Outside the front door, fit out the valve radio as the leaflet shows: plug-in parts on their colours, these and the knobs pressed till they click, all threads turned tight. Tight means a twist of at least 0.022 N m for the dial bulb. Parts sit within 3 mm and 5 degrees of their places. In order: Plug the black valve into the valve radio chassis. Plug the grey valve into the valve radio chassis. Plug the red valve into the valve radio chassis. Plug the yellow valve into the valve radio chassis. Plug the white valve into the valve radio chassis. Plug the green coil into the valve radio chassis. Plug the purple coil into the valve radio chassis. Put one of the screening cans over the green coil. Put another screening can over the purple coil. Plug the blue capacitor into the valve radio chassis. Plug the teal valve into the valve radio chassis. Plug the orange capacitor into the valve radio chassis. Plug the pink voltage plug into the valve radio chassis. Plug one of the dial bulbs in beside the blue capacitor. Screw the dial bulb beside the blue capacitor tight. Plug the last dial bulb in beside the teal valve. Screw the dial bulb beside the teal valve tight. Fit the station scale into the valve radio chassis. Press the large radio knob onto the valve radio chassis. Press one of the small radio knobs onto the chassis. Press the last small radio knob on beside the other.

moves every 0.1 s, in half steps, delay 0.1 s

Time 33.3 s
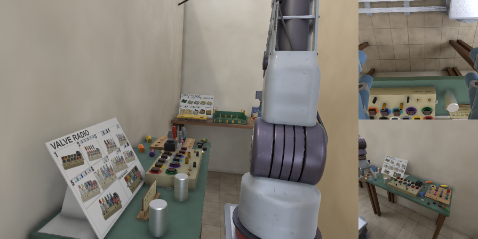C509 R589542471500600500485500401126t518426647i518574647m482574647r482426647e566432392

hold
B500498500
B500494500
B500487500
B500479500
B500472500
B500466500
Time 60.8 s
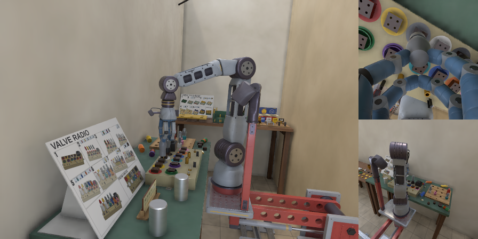C509 R489569508500600501463498593016t519485645i518517646m482504642r482496642e576485537

R497500499500502500500
R496500500
R496504500
R498506501t500537476i501447457
R500508500
R500508500
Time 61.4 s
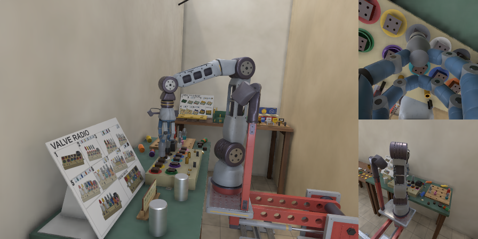C509 R489570508500600501464498593016t519485645i518517646m482504642r482496642e575485537

R500512500
R500514500
R500512500
Ri501447458
R500506500502500499500i501447458
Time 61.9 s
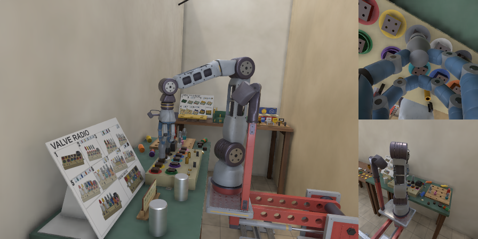C509 R488572508499600501464498593016t519485645i518517646m482504642r482496642e575485537

Ri501447457
Ri501447457
R500504500500500500500i501447457
R500508500i501447457
R500512500t499537476i501447457
R502516499i502447458
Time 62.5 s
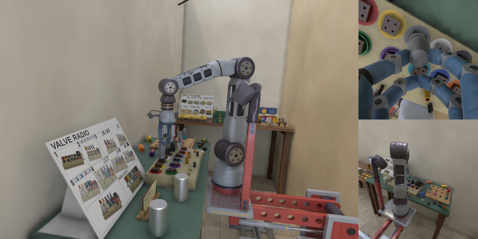C509 R488572508499600502465498593016t519485645i518517646m482504642r482496642e575485537

R503518501i502447458
R503520501t500537476i502447458
R500522500i502447458
R500522500t501538475i500447459
hold
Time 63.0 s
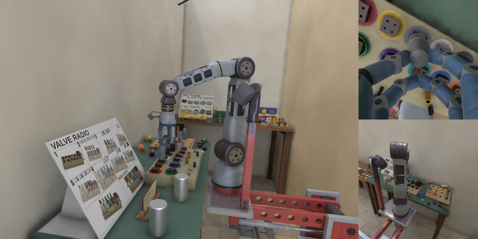C509 R488574508498600502465498594016t518486645i518517646m482504642r482496642e575485537

hold
R500508500499500498500t500521490i500468484m500476485r500524485
R498500501500502500500t499500500i500499500m500499500r500501500
R498500501t499500500i500500501m500500501r500500501
Rt500500499m500500499r500500499
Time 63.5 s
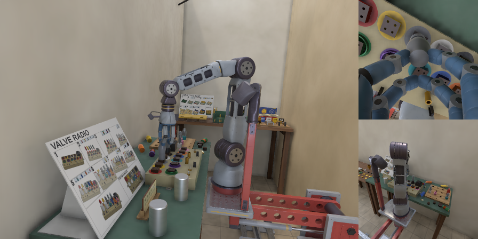C509 R488573508497600502465498594019t518484646i518518646m482506643r482494643e575485537

Rt500500499i500500499m500500499r500500499
Ri500500499m500500499
Rt500496500i500504499m500504500r500496500
R500496500t500493501i500505500m500511502r500489502
R500478500t501492501i500505500m500513503r500487503
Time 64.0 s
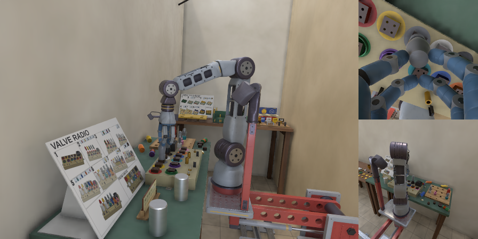C509 R488573508498600502465498594027t518479645i518522646m482510644r482489644e575485537

R500458500t501497501i500501501
R502446508498502501500t500497501i500502501m500509502r500491502
R502446523500506500500t500499501m500506501
R503458558500514500500t499500500i500501500
R504474589500520500500t500501500r500498500
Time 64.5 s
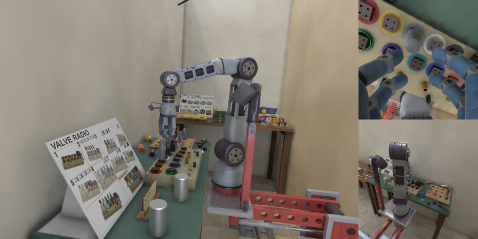C509 R489562513498600501470498595035t518474647i518525647m482524647r482476647e580485538

R508488616500526500500
R509500628499530498500m500501500r500499500
R510504634499534498500
R510506634502536499500
R510508634502538499500
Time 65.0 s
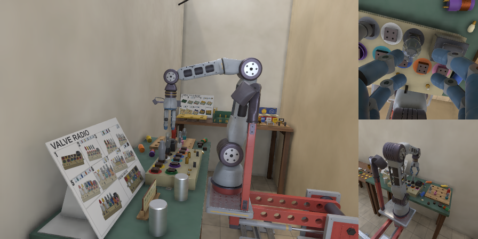C509 R491561545498600500496500600034t518475647i518525647m482525647r482475647e584486533

R510508634502538499500
R510508634502540499500
R508506635502540499500
R508508635502542499500
R508508635502542499500
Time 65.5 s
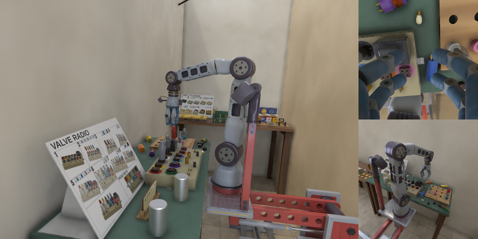C509 R493562579499600500531501595034t518475647i518525647m482525647r482475647e574485532

R510508634502540499500
R508508635502540499500
R508508635502538499500
R508510635502538499500
R510516634502536499500
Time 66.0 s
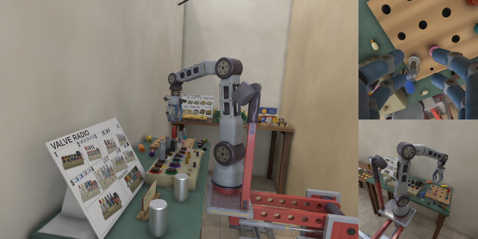C509 R495564613499600499562501579034t518475647i518525647m482525647r482475647e559486546

R509524633502534499500
R508538622502530499500
R505550606502526499500
R504556571502520499500
R502552537502514499500
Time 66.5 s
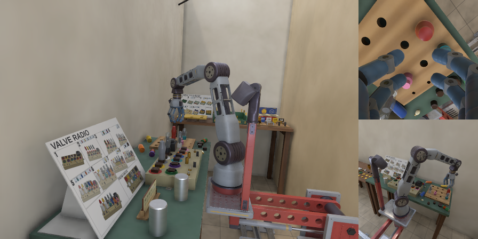C509 R497574641500600499579501561034t518475647i518525647m482525647r482475647e549491565

R499532512
hold
R500502500500500500500
hold
R500502500
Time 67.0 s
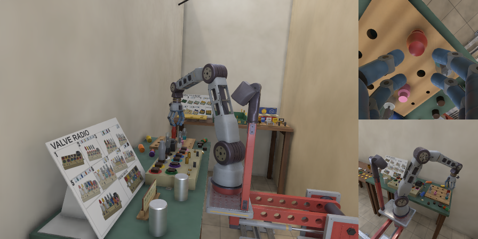C509 R497578642500600499581500558034t518475647i518525647m482525647r482475647e548492567

R498514501
R496526500
R496532500
R498528501t500502500i500498500m500498500r500502500
R500520500t500505500i500494500m500495500r500505500
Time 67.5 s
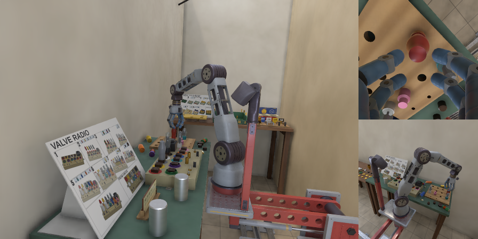C509 R496583643500600499581500558033t518476647i518525647m482525647r482476647e547493569

R500510500t500505500
Rt500505500i500494500m500495500r500505500
Rt500505500i500494500m500495500r500505500
Rt500505500i500494500m500495500r500505500
Rt500500499i500499500m500495500r500505500
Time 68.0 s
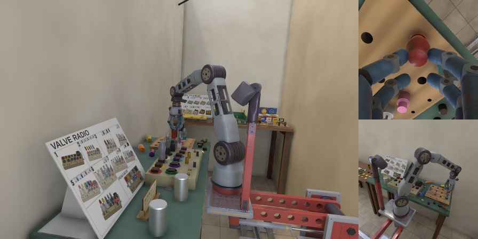C509 R496585643500600500581500558020t518482647i518518647m482517647r482483647e547493569

Rt500500499m500495500r500505500
Rm500495500r500505500
Ri500497499m500499500r500501500
Rt500517493i500475488m500479489r500521489
Rt500531484i500456472m500461473r500539473
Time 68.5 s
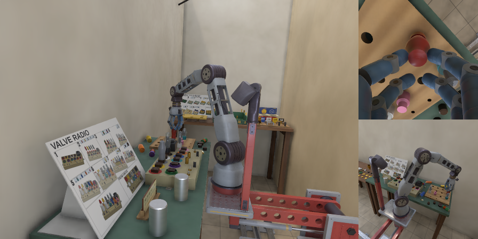C509 R496585643500600500581500558019t518482646i518517647m482509645r482491645e547493569

Rt500540474i500447457m500454459r500546459
Rm500459464r500541464
Rt500539474m500459464r500541464
R500496500
R500478500
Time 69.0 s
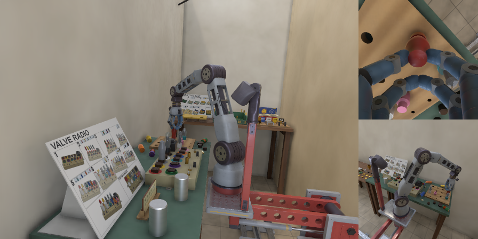C509 R496585643500600499581500558016t518484645i518516646m482505642r482496642e547493569

R498458496502498499500
R488450484502494499500
R473452466500488500500
R452460439500482500500
R433470414500478500500
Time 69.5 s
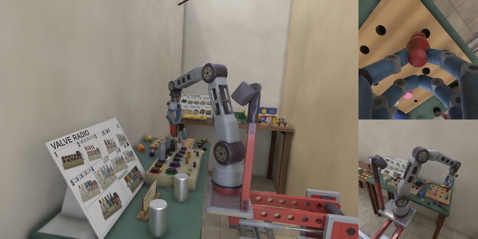C509 R491574636500600500576500565016t518484645i518516646m482505642r482496642e548491563

R423480397500472500500
R423484392498470501500
R431488385498468501500
R440490380498466501500
R449488376498464501500
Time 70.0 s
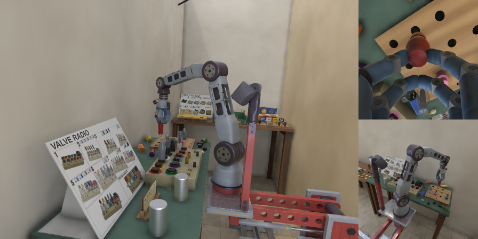C509 R473570607500600501556499583016t518484645i518516646m482505642r482496642e547489552

R459488374498464501500
R468488369498462501500
R476488368498462501500
R482486367498462501500
R488488366498460501500
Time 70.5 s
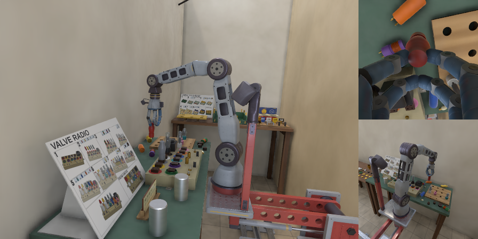C509 R465567574500600501526499597016t518484645i518516646m482505642r482496642e552486541

R490488366498460501500
R492488365498460501500
R495486366498460501500
R496488365498462501500
R501488365498462501500
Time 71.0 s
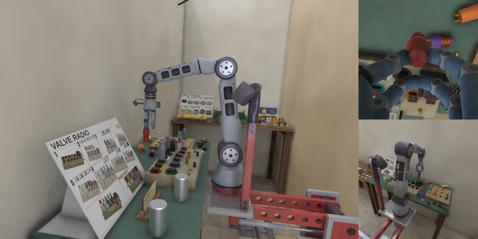C509 R464563539500600501491499600016t518484645i518516646m482505642r482496642e557485535

R508488366497464499500
R516488369497464499500
R525488369498466501500
R539486371498466501500
R551488377499468498500
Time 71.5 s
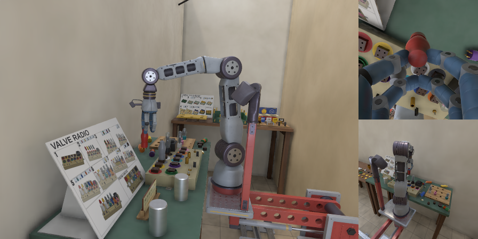C509 R470560506499600501460499592016t518484645i518516646m482505642r482496642e560485532

R559492384499470498500
R560500392497474499500
R551514415497480499500
R536530441497486499500
R519540469
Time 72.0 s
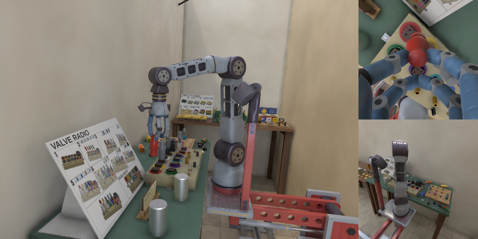C509 R483562482500600501442499581016t518484645i518516646m482505642r482496642e562485530

R507540490498498501500
R499526498
hold
R500500500
hold
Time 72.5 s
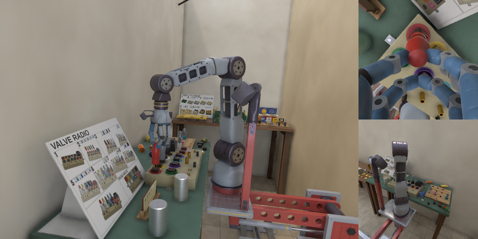C509 R484568480499600500441500581016t518484645i518516646m482505642r482496642e562485530

hold
R498506501499500498500
R498512501
R498512501
R500508500
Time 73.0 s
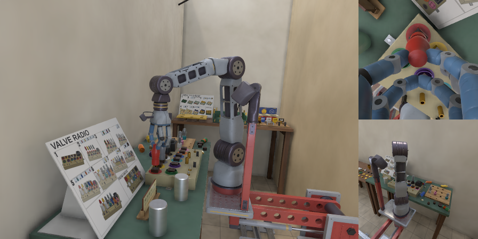C509 R484570480500600500441500581016t518484645i518516646m482505642r482496642e561485529

R500508500i500448459
R500508500
R501512502
R501514502
R500512500
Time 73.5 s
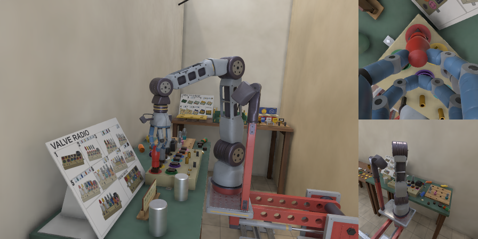C509 R484572481500600499441500581016t518484645i518516646m482505642r482496642e561485529

hold
hold
hold
R500510500
R500514500
R501516502
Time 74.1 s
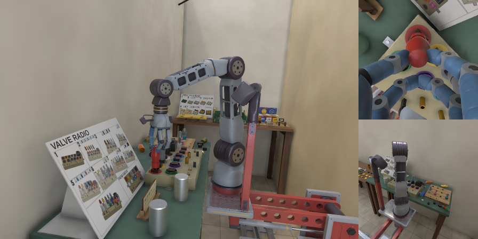C509 R483573480499600499441500581016t518484645i518516646m482505642r482496642e561485529

R501520502
R500522500
R502524499
hold
R501518502
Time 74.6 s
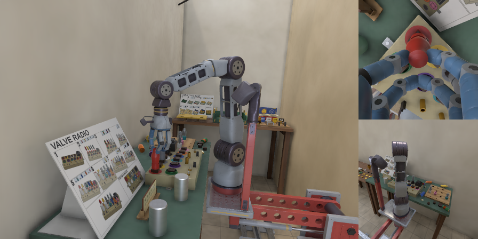C509 R484574480499600499441500581015t518485645i518516646m482505642r482496642e561485529

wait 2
R500508500501500497500t500521490i500468484m500476485r500524485
R500502500500500500500t500501500i500499500m500499500r500501500
R500502500t500499500i500500501m500500501r500500501
Rm500500499r500500499
R500502500t500500499i500500499m500500499r500500499
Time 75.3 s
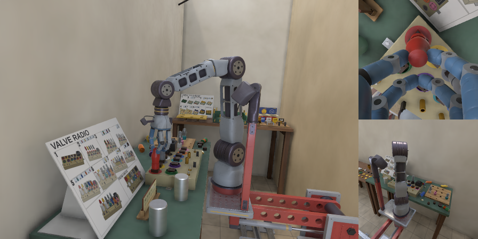C509 R484574480498600499441500581020t518482646i518518647m482507644r482494644e561485530

Ri500500499m500500499r500500499
Rt500496500i500503499m500504500r500496500
R500496500t500493501i500504500m500511502r500489502
R500478500t500492501i500504500m500513502r500487502
R499460503t500497501i500502500m500511502r500489502
R499448507t500496501i500504501m500510502r500490502
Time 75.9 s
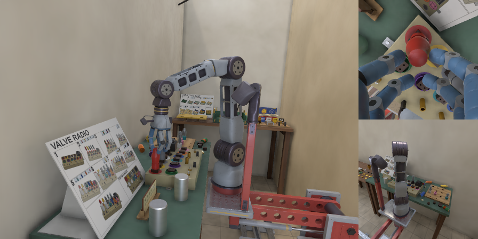C509 R484571480499600499441500581032t518475646i518523646m482517645r482483645e562485530

R495450518t500496500i500504500m500508501r500491501
R489464547t500497500i500504500m500506501
R483480581t500499500
R479496607t500501500
R476508619
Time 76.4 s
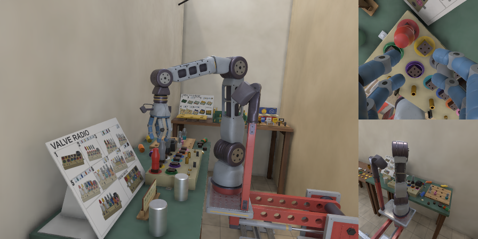C509 R481562492499600498441501581040t518471646i518527646m482527646r482473646e567485534

R474514625t500501500m500501500
R473516627
R473518627504496503500
R473518627507494506500
R474518625513486509500
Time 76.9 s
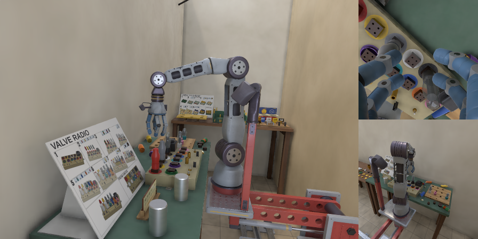C509 R474566524498600498440500580039t518472646i518527646m482527646r482473646e567485535

R474518625519480513500
R476518624525474515500
R476516624528470513500
R476518624533468509500
R474518625536466505500
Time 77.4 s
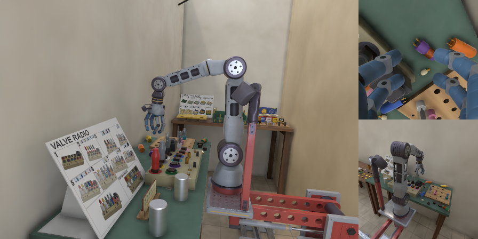C509 R468570557487598514426480565039t518472646i518527646m482528646r482472646e566485535

R474518623538462502500
R473518623540460497500
R474518623540460490500
R473520623540460486500
R472520624538460482500
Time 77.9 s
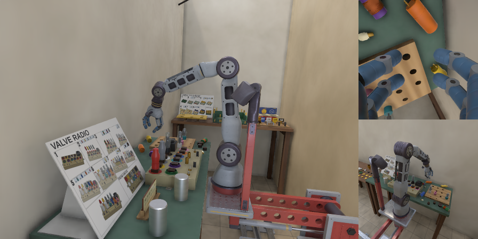C509 R461574589480590539410468528039t518472646i518527646m482528646r482472646e556486539

R471522622536460479500
R471526622534462473500
R472534619531464472500
R474548609525468473500
R479560592521472475500
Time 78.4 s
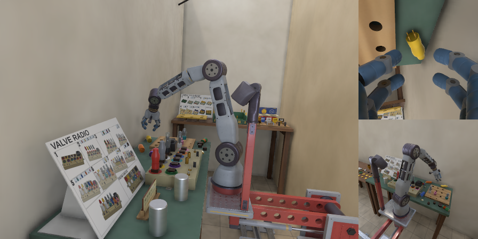C509 R454581620483581557401486490039t518472646i518527646m482528646r482472646e540490550

R486562560516478482500
R490552531510484489500
R495530509506492495500
R496514502
hold
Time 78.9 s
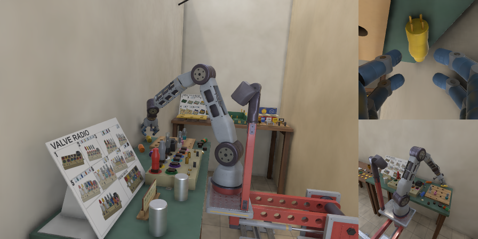C509 R452592632484577562403500475039t518472646i518527646m482528646r482472646e532494555

hold
R500518500500498500500
R500536500500494500500
R500546500
R500538500t500501500i500499500m500499500r500501500
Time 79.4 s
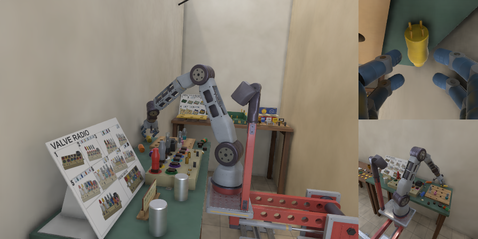C509 R451597632483577562404500473039t518472646i518527646m482528646r482472646e529495557

R500524500t500505500i500495500m500495500r500504500
R500510500t500508500i500492500m500492500r500508500
Rt500501500i500499500m500499500r500501500
R500502500t500506498i500490497m500490497r500510497
Rt500514495i500479492m500480492r500520493
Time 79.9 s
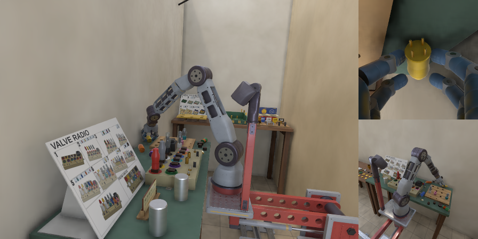C509 R451601632483577562404500473030t518477646i518523647m482523646r482477646e528496558

Rt500523491i500468486m500469486r500531487
Rr500524489
Rt500524490i500468485m500485493
Rr500514493
hold
R500496500
R501482497
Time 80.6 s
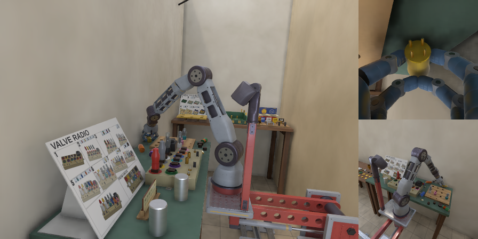C509 R451601632483577562404500473025t518479646i518521646m482505640r482494641e528496558

R499466489
R497458461
R496462431
R495470401
R493478382
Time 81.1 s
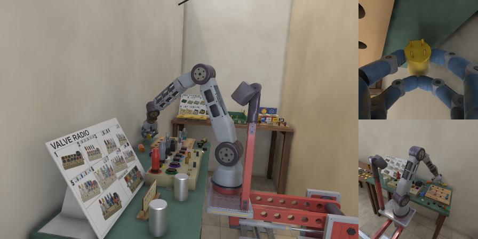C509 R451593622482576562404500473025t518479646i518521646m482505640r482494641e534492550

R494486373
R493490371
R493492371
R494492370
R494494370
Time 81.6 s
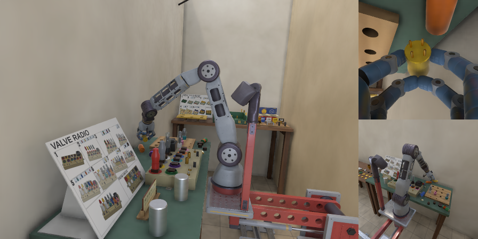C509 R450590589482576562404500473025t518479646i518521646m482505640r482494641e539489538

R493498371499500498500
R491508372
R493518377
R495536401
R497550428
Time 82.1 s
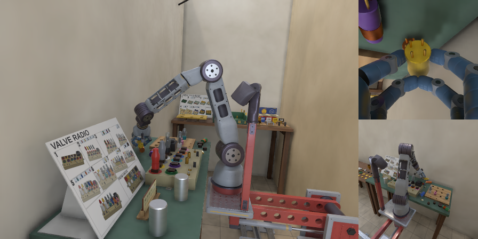C509 R448591557482576562404500473025t518479646i518521646m482505640r482494641e535491529

R497554461
R500546485
R499528498
hold
hold
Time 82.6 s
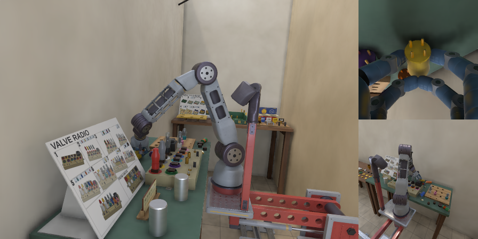C509 R448602550483576562404500473025t518479646i518521646m482505640r482494641e529493526

Rt500518494i500475491m500489495r500511495
R500498500t500506498i500491497m500496498r500504498
Rt500499500i500499500m500501500r500499500
Ri500500499
Rt500499500i500500499
Ri500501500m500501500r500499500
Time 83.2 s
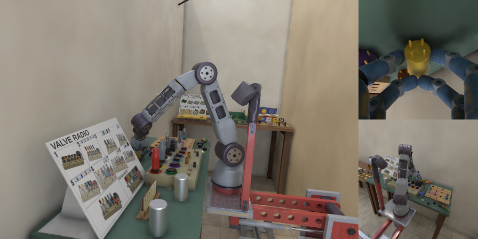C509 R448601550483577562404500473029t518477646i518523646m482506641r482492641e529493526

Rt500498500i500502500m500502500r500498500
R500496500t500493499i500507500m500511502r500489502
R500482500t500492500i500508500m500517504r500484504
R500466500t500495500i500505500m500517504r500484504
R500454500t500499501i500501501m500513504r500489503
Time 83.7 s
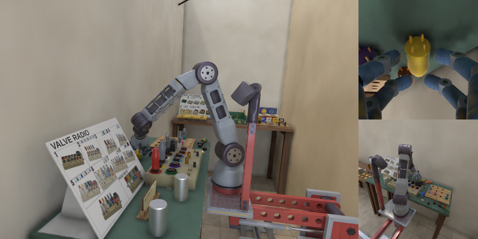C509 R448598550483577562404500473044t518470646i518530646m482521644r482478645e532492527

R500454500t500502501r500493502
R500470500m500504501
Rt500501500
hold
hold
R501500502495510504500t500497500i500502500m500503500r500497500
